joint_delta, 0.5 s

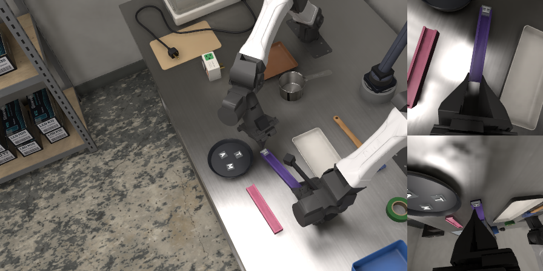R joints 38 37 75 51 60 -58, 404 31 40, -11 54 -83, -98 -18 2, 0. L joints 0 12 127 34 61 101, 371 182 14, 9 -48 -87, -99 -17 -1, 25. Camera 681 653 1154, -11 -54 -83, -91 39 -13

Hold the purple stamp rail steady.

R500497552448500500534 L500500500500500500490
